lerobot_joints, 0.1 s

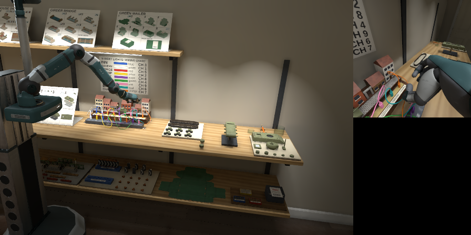R joints -49 52 92 -17 51, 500 560 190, -8 62 -78, 98 19 5, 12, tips 18 28 107, 17 66 107, 6 44 74. Torso joints 787. Base. Camera 1104 -1371 822, -13 93 -35, 99 15 4
{"j1.pos": -49.0, "j2.pos": 51.7, "j3.pos": 92.1, "j4.pos": -17.3, "j5.pos": 50.7, "grip.pos": 12, "thumb_x.pos": 17.7, "thumb_y.pos": 28.0, "thumb_z.pos": 106.6, "index_x.pos": 17.5, "index_y.pos": 66.4, "index_z.pos": 107.4, "middle_x.pos": 6.0, "middle_y.pos": 43.5, "middle_z.pos": 74.1, "t1.pos": 787.4, "forward.pos": 0.0, "left.pos": 0.0, "turn_left.pos": 0.0}

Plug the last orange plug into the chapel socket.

{"j1.pos": -49.0, "j2.pos": 50.4, "j3.pos": 94.2, "j4.pos": -17.7, "j5.pos": 50.7, "grip.pos": 13, "thumb_x.pos": 17.7, "thumb_y.pos": 27.3, "thumb_z.pos": 105.7, "index_x.pos": 17.6, "index_y.pos": 67.1, "index_z.pos": 107.6, "middle_x.pos": 6.0, "middle_y.pos": 43.8, "middle_z.pos": 74.1, "t1.pos": 787.3, "forward.pos": -0.1, "left.pos": 0.0, "turn_left.pos": 0.0}
